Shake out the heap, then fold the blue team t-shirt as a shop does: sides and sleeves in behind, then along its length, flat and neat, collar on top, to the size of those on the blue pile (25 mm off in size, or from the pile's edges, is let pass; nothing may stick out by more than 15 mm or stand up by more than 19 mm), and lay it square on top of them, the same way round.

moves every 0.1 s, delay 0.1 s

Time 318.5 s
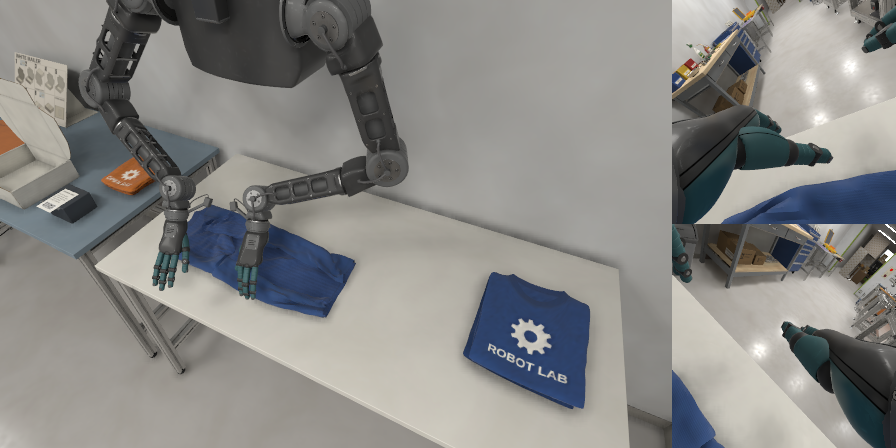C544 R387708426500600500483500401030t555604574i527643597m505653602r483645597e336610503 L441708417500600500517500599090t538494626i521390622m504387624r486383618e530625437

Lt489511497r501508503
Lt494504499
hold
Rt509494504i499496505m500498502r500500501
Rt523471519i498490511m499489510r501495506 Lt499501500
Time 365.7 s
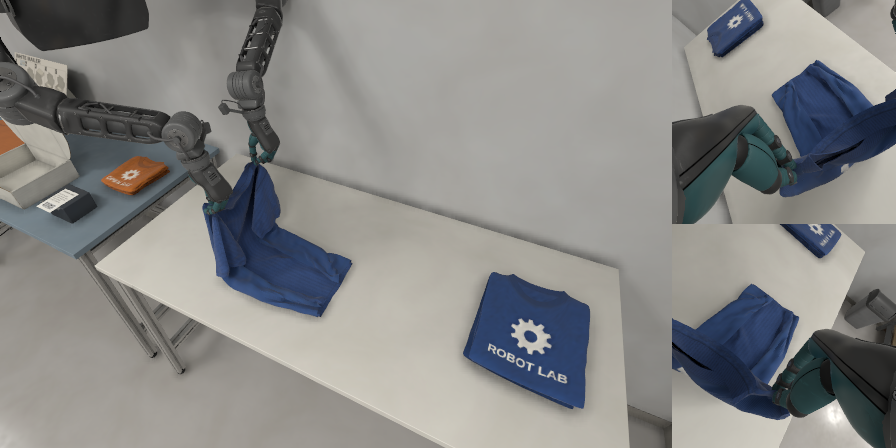C544 R418660435461590519581543461000t517541623i522551626m503546625r488546622e328585439 L441657484461590519419457539000t516464625i522451625m504453625r487453622e449560565

R510493500501500502500 L507493494501500502500
R508495500 L507494495
R507495500500500501500 L506495496501500501500
L503497498
hold
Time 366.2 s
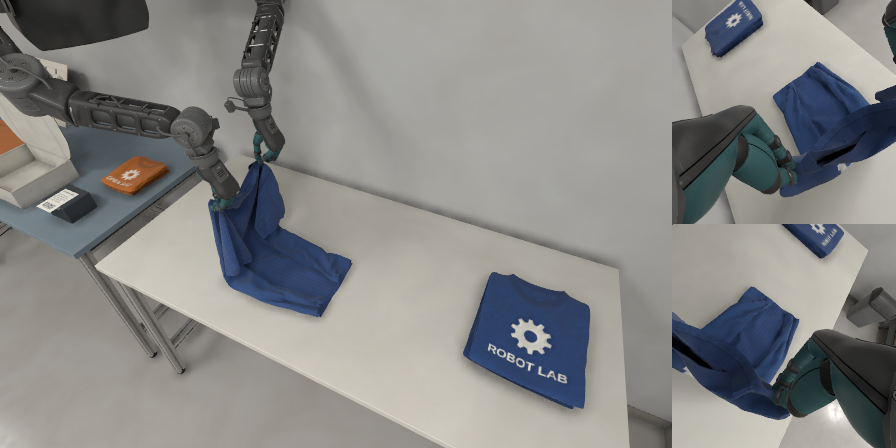C544 R422656435458589520580546461000t517541623i522551626m503546625r488546622e335582444 L445654481458588521420453538000t516463625i522451625m504453625r487453622e449559563

hold
R500500500
hold
hold
hold
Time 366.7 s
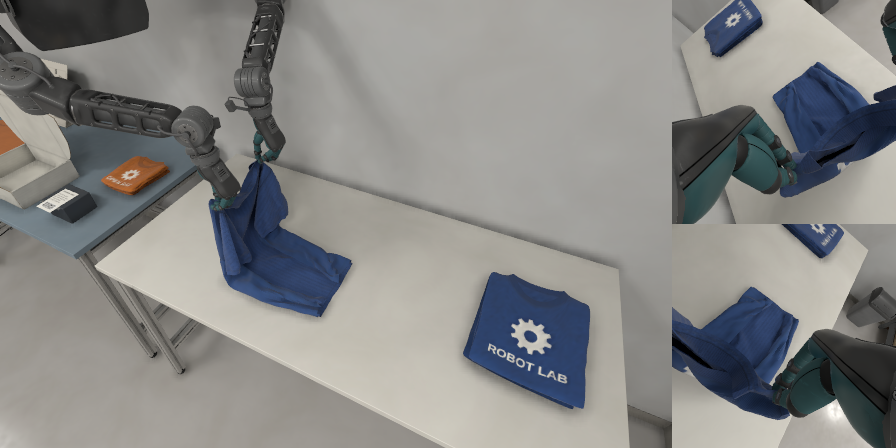C544 R422656435458589520580546461000t517541623i522551626m503546625r488546622e335582444 L445654481458589521420453538000t516463625i522451625m504453625r487453622e449559563

hold
hold
R500501500e503496504 Le499497498
Re504492507 L500501499e499494497
Re505489508 Le498492495
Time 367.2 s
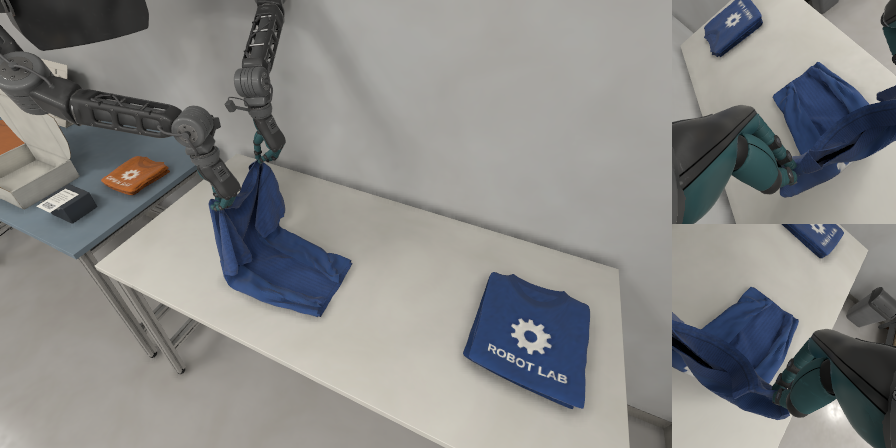C544 R422656435458589520580546461000t517541623i522551626m503546625r488546622e336581445 L445654481458588521420453538000t516463625i522451625m504453625r487453622e448557563

Re505489508 L500501500e498492496
R500500500e505490508 Le499492497
R500499500e504493505
L499500500
R500500500
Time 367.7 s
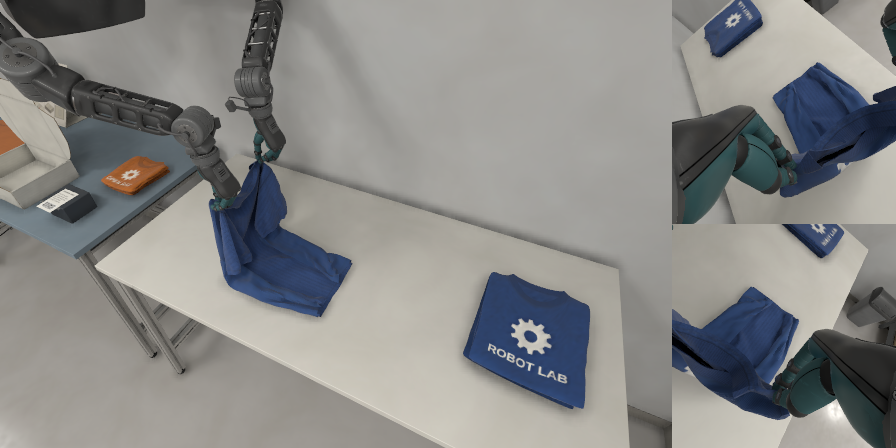C544 R422656435458589520580546461000t517541623i522551626m503546625r488546622e338576448 L445654481458589521420453539000t516463625i522451625m504453625r487453622e448554561

hold
hold
hold
hold
hold
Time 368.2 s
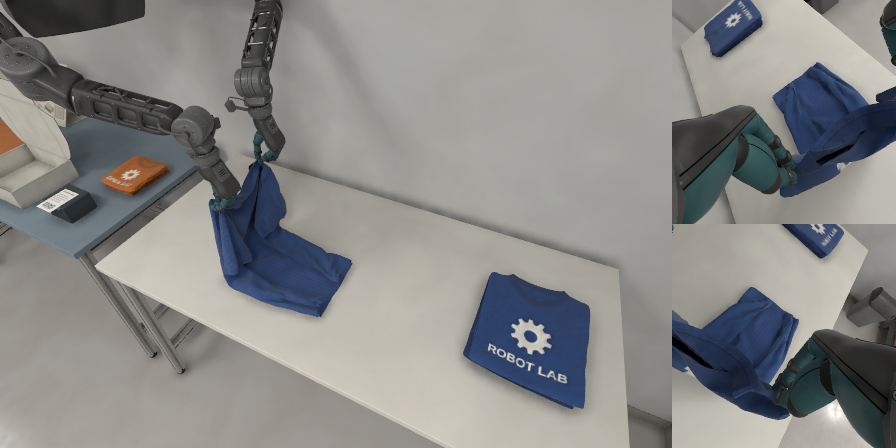C544 R422656435458589520580546461000t517541623i522551626m503546625r488546622e338576448 L445654481458589521420454539000t516463625i522451625m504453625r487453622e448554561

hold
hold
hold
hold
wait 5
Le500504503
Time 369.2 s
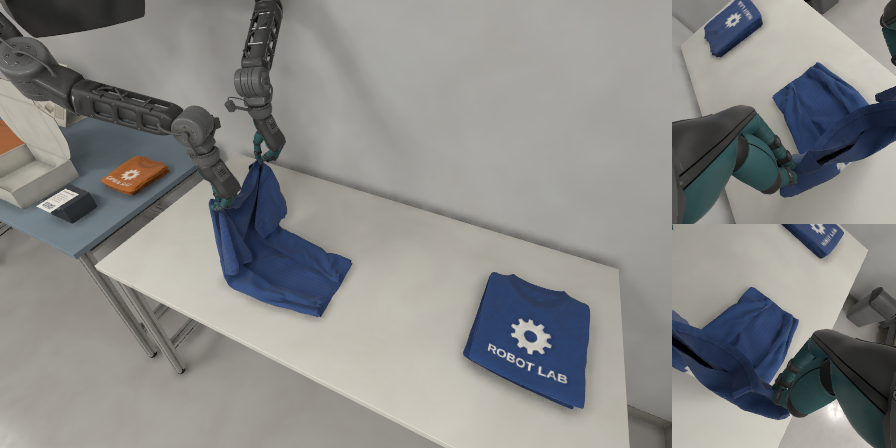C544 R422656435458589520580546461000t517541623i522551626m503546625r488546622e338576448 L445654481458589521420454539000t516463625i522451625m504453625r487453622e448554561

Le499515509
Le497524513
Le496526514
L501500500e494528513
L501500500e493527512
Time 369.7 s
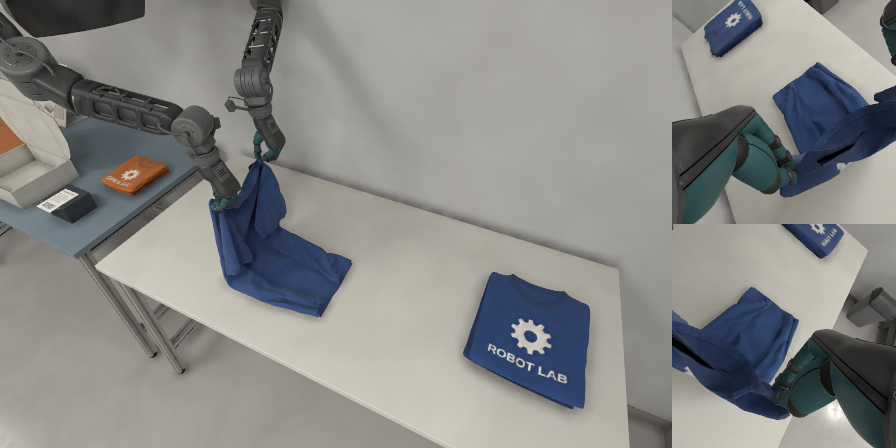C544 R422656435458589520580546461000t517541623i522551626m503546625r488546622e337576448 L445654481458588521420453539000t516463625i522451625m504453625r487453622e446566566

L501499500e491527511
Le489528509
L500500500499500500500e488528508
L501500500e487527506
Le485527504
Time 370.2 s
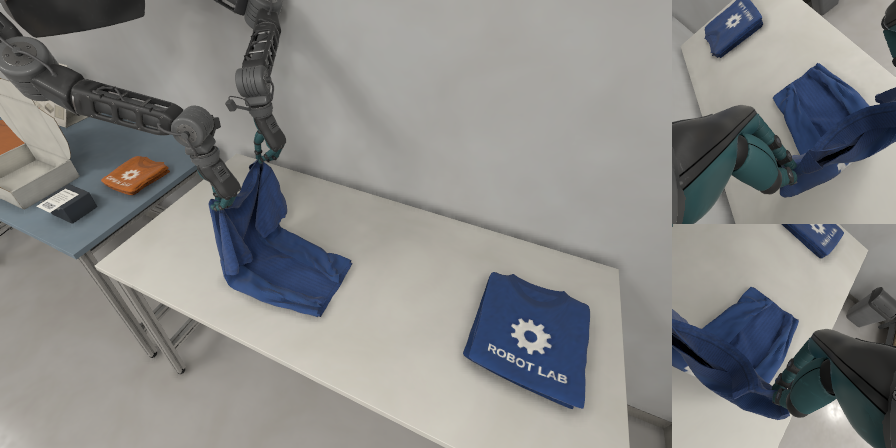C544 R422656435458589520580546461000t517541623i522551626m503546625r488546622e338576448 L445654481458588520421453539000t516463625i522451625m504453625r487453622e440580571

Le483527502
L500500500e482527501
L501500500e481526499
Le479526498
Le477525496
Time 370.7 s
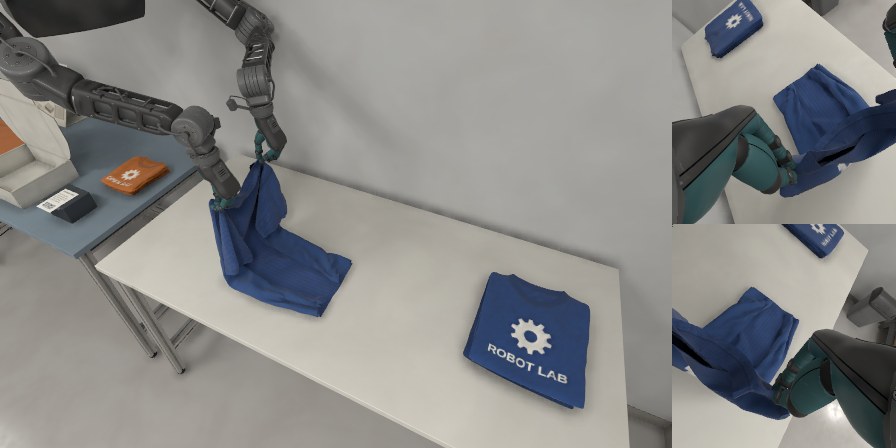C544 R422656435458589520580546461000t517541623i522551626m503546625r488546622e338576448 L445654481458588520421453539000t516463625i522451625m504453625r487453622e432592572

L500500500e475524495
Le474523493
L501500501e472522491
L501500501500499499500e471520489
Le470518487
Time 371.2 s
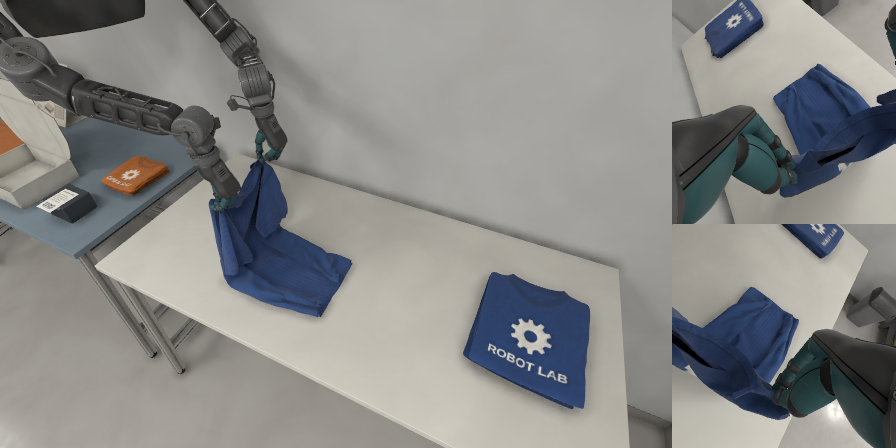C544 R422656435458589520580546461000t517541623i522551626m503546625r488546622e338576448 L445654481458588520421453539000t516463625i522451625m504453625r487453622e416606567

Le470516485
Le477511487
L500500500
hold
hold
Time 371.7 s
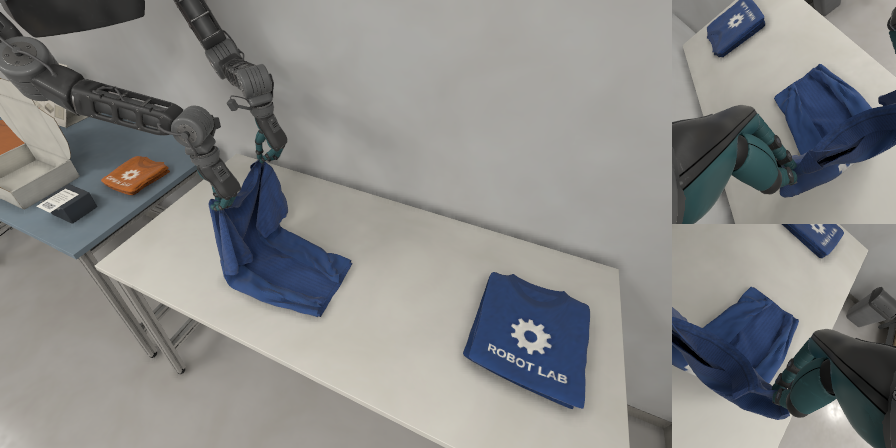C544 R423656435458589520580546461000t517541623i522551626m503546625r488546622e338576448 L445654481458589520420454539000t516463625i522451625m504453625r487453622e407611563

L500500500501500500500
hold
hold
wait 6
L499500500
R498500501 L498500500 B502501500
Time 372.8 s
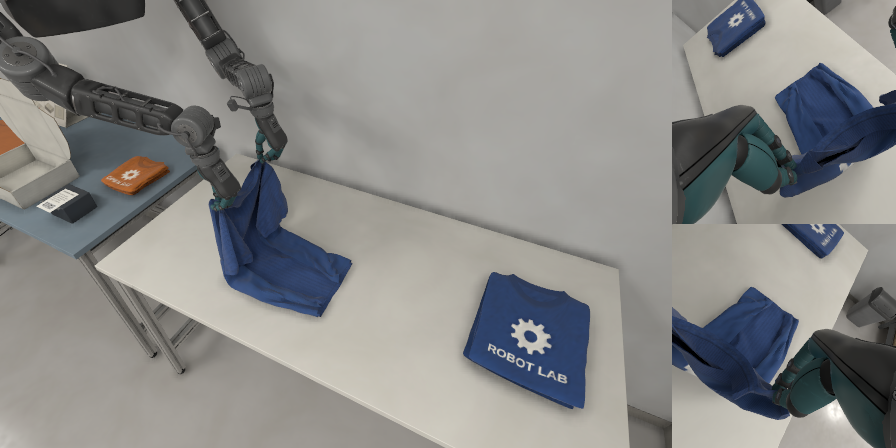C544 R422656435458589520580546461000t517541623i522551626m503546625r488546622e338576448 L445654481458588521420453538000t516463625i522451625m504453625r487453622e407611563

R497500502 L497500501 B503502500
R496500502 L496499502 B505502500
R494500503 L494500504 B506502500
R492500502501500501500 L492500503 B508503500
R492499505 L492500505 B509503500
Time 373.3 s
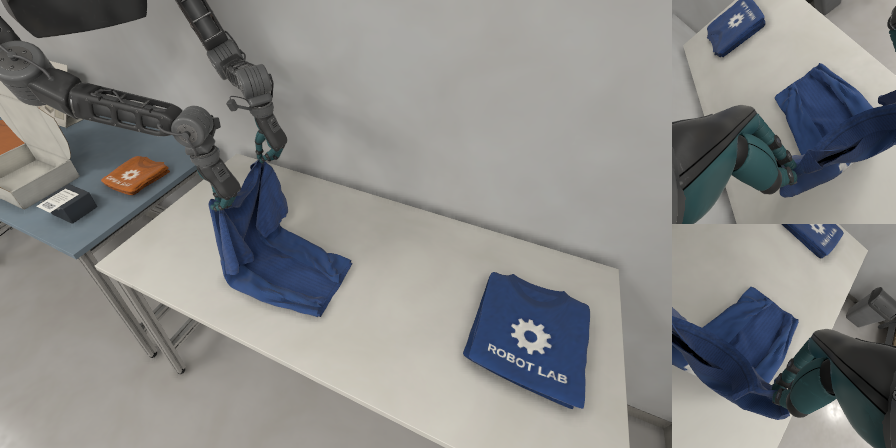C544 R422656435458588520580547461000t517541623i522551626m503546625r488546622e337578444 L444654481458588521420453538000t516463625i522451625m504453625r487453622e408612563

R491499505 L492499505 B510503500
R488500505 L489500505 B511504500
R488501506500500500500 L488500506 B512505500
R488500506 L488500506 B514505500
R487499506 L487500507 B515505500
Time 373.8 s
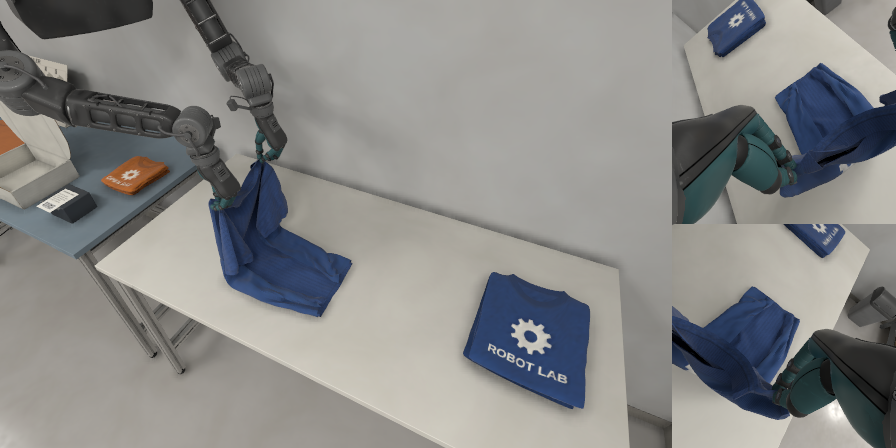C544 R422656435458588520580547461000t517541623i522551626m503546625r488546622e335580435 L445654481458589521420453538000t516463625i522451625m504453625r487453622e411614564

R486499506 L486500507 B515506500
R486500508 L486500508 B515506500
R485501508 L486500507 B515506500
R485500506e486500490 L485500506 B516506500
R485500508 L486500508 B516505500
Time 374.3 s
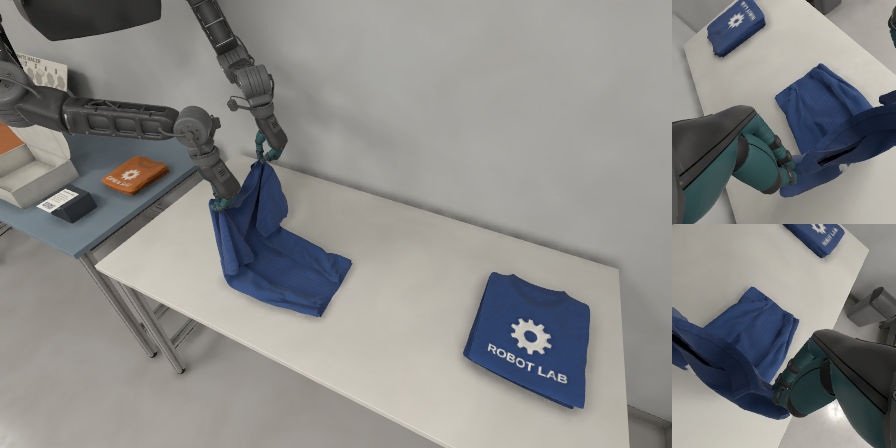C544 R423657435458588520580547461000t517541623i522551626m503546625r488546622e335582427 L445654481458589520420454538000t516463625i522451625m504453625r487453622e415617565

R485499506 L485500507 B516505500
R485500507 L485500507 B515506500
R487500508 L486500508 B514506500
R487500507 L487500507 B514505500
R487500506 L487500506 B514505500
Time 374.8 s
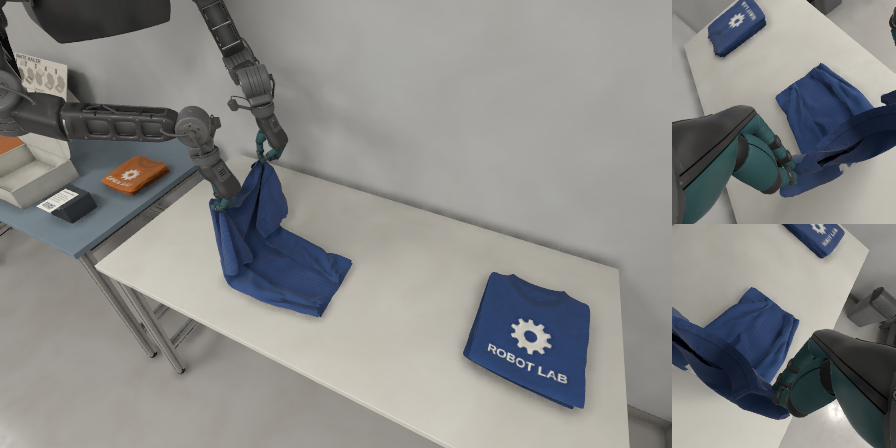C544 R423656435458588520580547461000t517541623i522551626m503546625r488546622e336582419 L445654481458588520420453538000t516463625i522451625m504453625r487453622e419618566

R488500505 L489500505 B513505500
R490500506 L490500506 B511504500
R490500504 L490500505 B510504500
R491500504 L491500504 B509503500
R494500504 L494500504 B508503500
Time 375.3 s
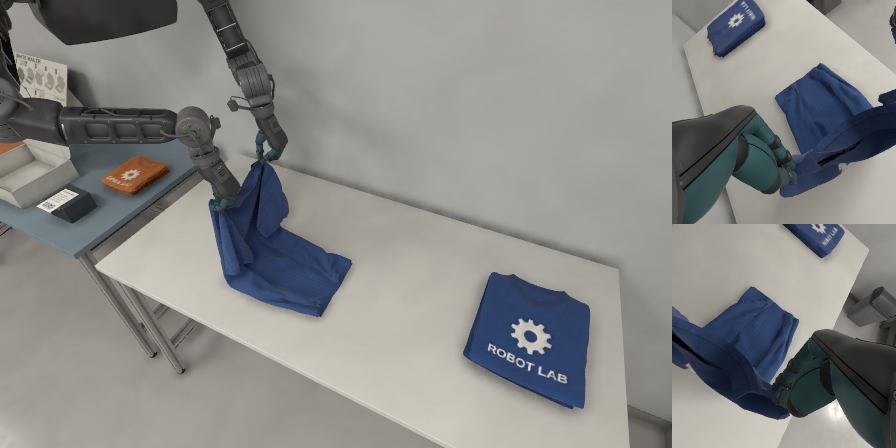C544 R423656435458588520579547461000t517541623i522551626m503546625r488546622e337583415 L445654481458588521420453538000t516463625i522451625m504453625r487453622e421619566

R494500502 L494500502 B506503500
R496500503 L496500503 B505502500
R497500501 L497500501
R498500500
hold
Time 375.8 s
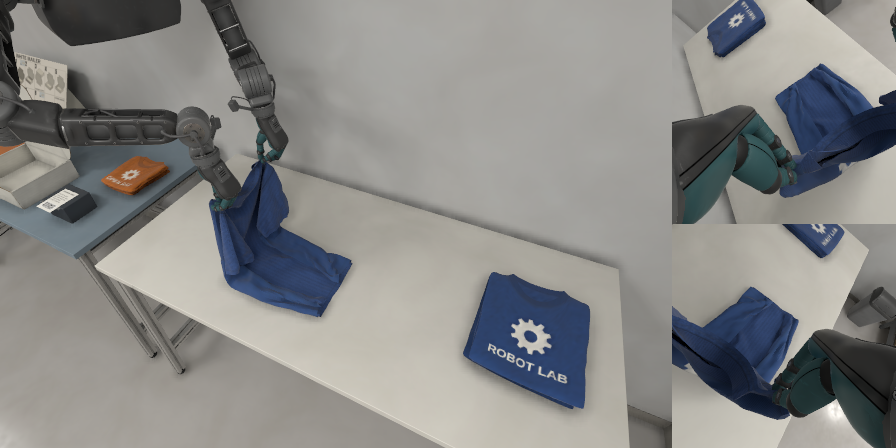C544 R423656435458588520579547461000t517541623i522551626m503546625r488546622e337584413 L445654481458588520420453538000t516463625i522451625m504453625r487453622e422619567

hold
hold
hold
R500500500
hold
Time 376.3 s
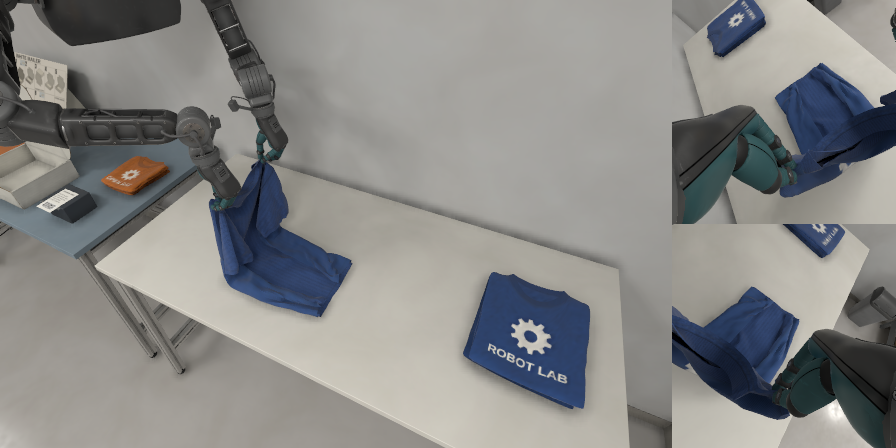C544 R423656435458588520579547461000t517541623i522551626m503546625r488546622e337584413 L445654481458588521420453538000t516463625i522451625m504453625r487453622e422619567

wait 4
R499500501 L499500501 B501500500
R497500502 L497500502 B503501500
R495500502 L495500502 B505502500
R494500503 L494500503 B507502500
R492499504 L492500504 B508503500
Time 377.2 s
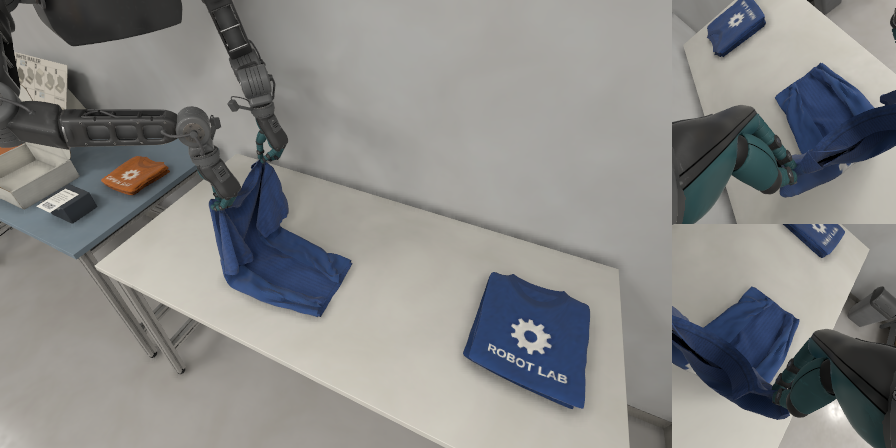C544 R423656435458588520579547461000t517541623i522551626m503546625r488546622e337584412 L445654481458588520420453538000t516463625i522451625m504453625r487453622e423620567

R490499505 L490500505 B510504500
R489500507 L489500507 B512504500
R487500504 L488500505 B513505500
R487500506 L487500506 B513505500
R487500508 L487500508 B514505500
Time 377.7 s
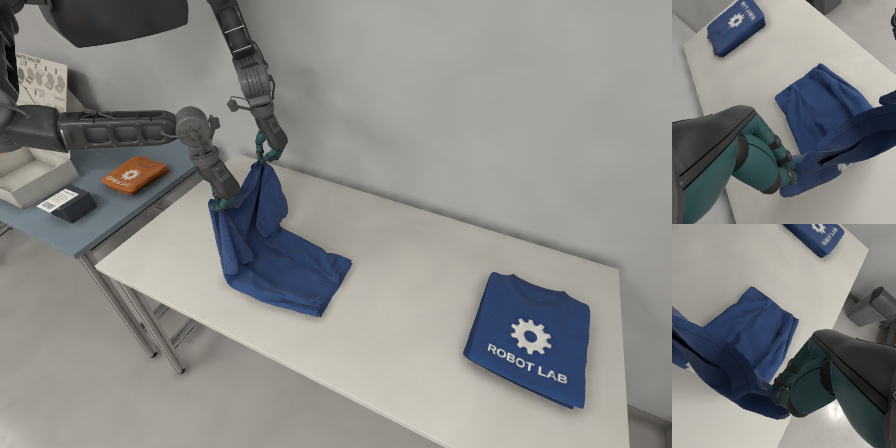C544 R422656435458588520580547461000t517541623i522551626m503546625r488546622e338584408 L445654481458588520420453538000t516463625i522451625m504453625r487453622e425620567

R485500506 L485500507 B515506500
R486500508 L486500508 B516506500
R486500508 L486500508 B516505500
R485500506 L485500506 B515506500
R485500507 L486500507 B514506500
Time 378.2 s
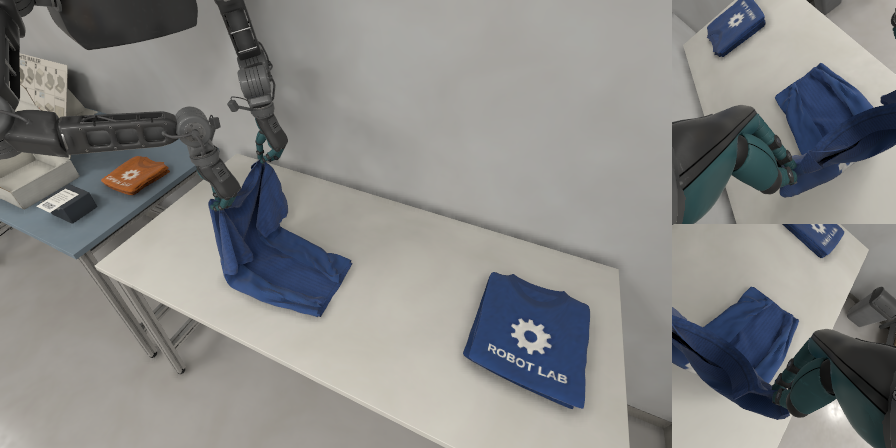C544 R422656435458588520579547461000t517541623i522551626m503546625r488546622e340585403 L445654481458589520420453539000t516463625i522451625m504453625r487453622e430620568

R487500508 L487500508 B514505500
R487500505 L487500505 B513504500
R489500506 L489500506 B512504500
R490500506e494497497 L490500505 B510504500
R491500504 L491500504 B509504500
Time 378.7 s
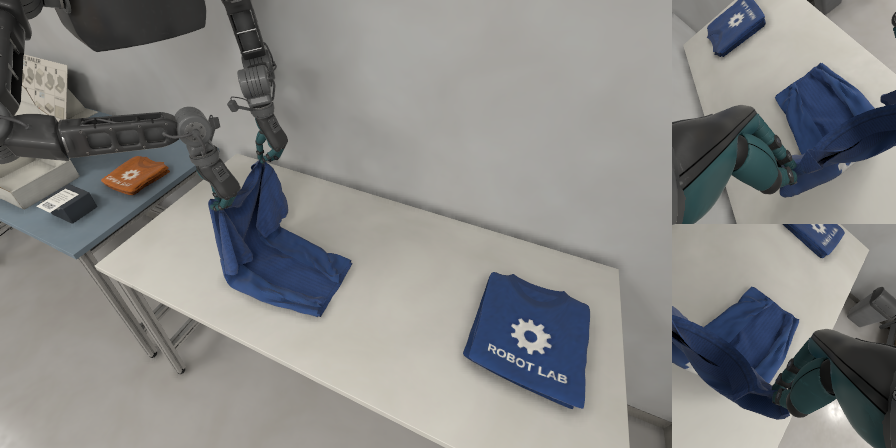C544 R422656435458588520579547461000t517541623i522551626m503546625r488546622e341585399 L445654481458588520420453539000t516463625i522451625m504453625r487453622e433620569

R493499503 L493500503 B507503500
R495500502 L495500503 B506502500
R497500502 L497500502
B502500500
R499500501
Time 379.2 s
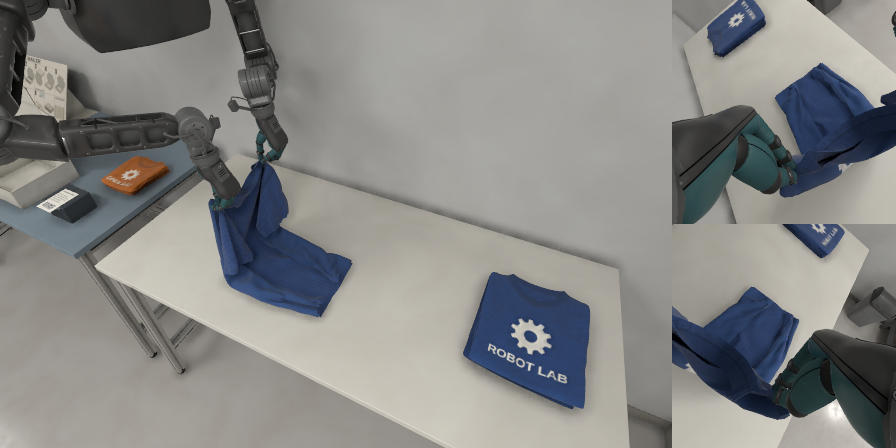C544 R422656435458588520579547461000t517541623i522551626m503546625r488546622e342584397 L445654481458588521420453538000t516463625i522451625m504453625r487453622e434620569

hold
R500500500
hold
hold
hold
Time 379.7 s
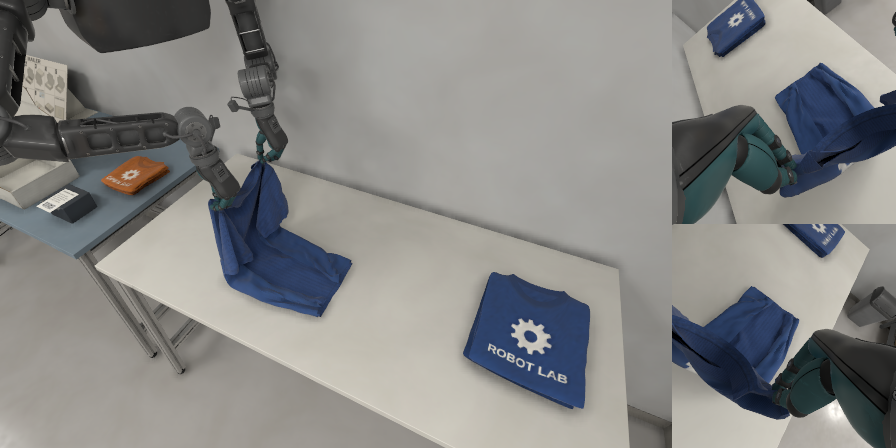C544 R422656435458588520579547461000t517541623i522551626m503546625r488546622e342584397 L445654481458588521420453538000t516463625i522451625m504453625r487453622e434620569

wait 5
R504500500500500501500 L503500497500500501500
R508500499501500502500 L506500495501500502500
R512502499501500502500 L510503493501500502500
R514506499501500502500 L511507492501500502500
R516509500501500502500 L511509491501500503500
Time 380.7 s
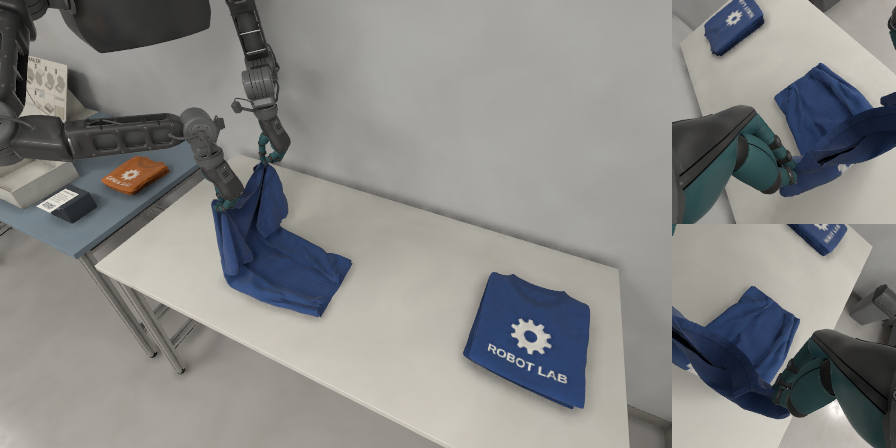C544 R425657435456587521578549462000t517541623i522551626m503546625r488546622e345585398 L447654479456587521421451538000t516463625i522451625m504453625r487453622e435620566

R517509500502500503500 L512509490502500503500
R517509499502500503500 L513510490502500503500
R518510499501500503500 L514510490501500503500
R517510498501500503500 L514511491501500503500
R516510497501500503500 L514511492501500503500
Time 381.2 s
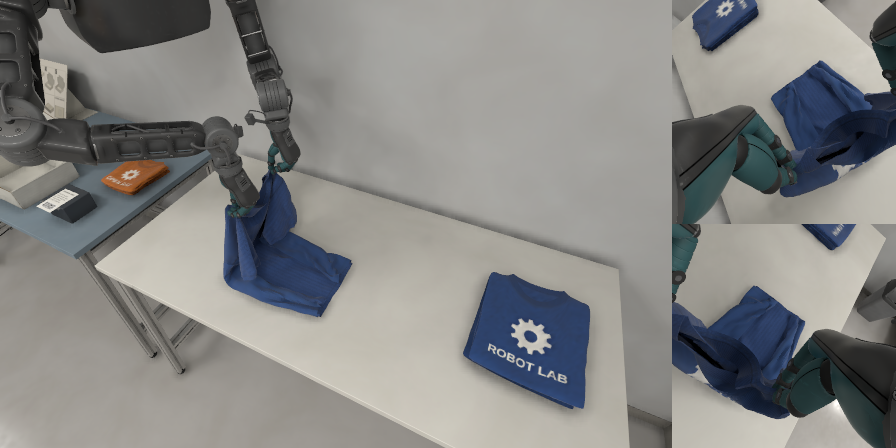C544 R435662435451584524575555463000t517542623i522551626m503546625r488546622e358588402 L454660474451584524425446537000t516463625i522451625m504453625r487453622e439621558

R514510495501500502500 L513510492501500502500
R512510495501500502500 L512509493501500502500
R509508495501500502500 L510508494501500502500e510498493
R508506496501500502500 L508507496501500502500e512498496
R505504498 L506504498
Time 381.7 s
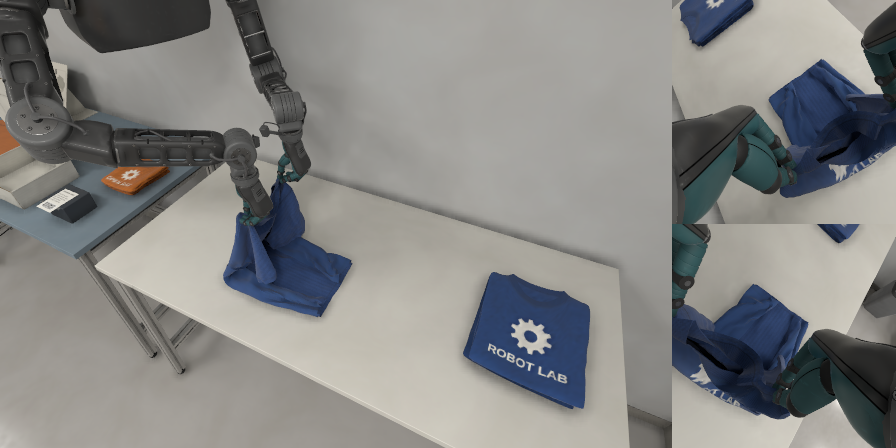C544 R441667432447581526573559465000t517542623i522551626m503546625r488546622e365589406 L460665470447581526427441535000t516463625i522451625m504453625r487453622e444620554

hold
hold
hold
hold
hold
